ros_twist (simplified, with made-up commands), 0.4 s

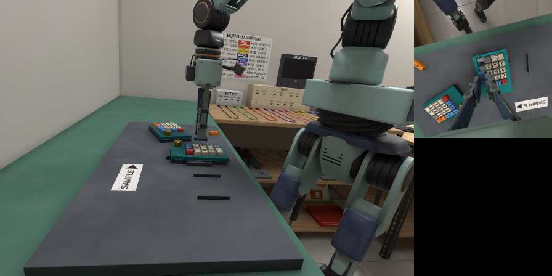R 425 -157 86, 0 0 -100, 36 93 0, 13. Camera 747 374 253, -52 -80 -29, -85 52 10

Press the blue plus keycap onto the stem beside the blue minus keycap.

twist: {linear: {x: 0.005, y: 0.004, z: 0.000}, angular: {x: 0.01, y: 0.01, z: -0.05}}
gripper: {position: 0.000}
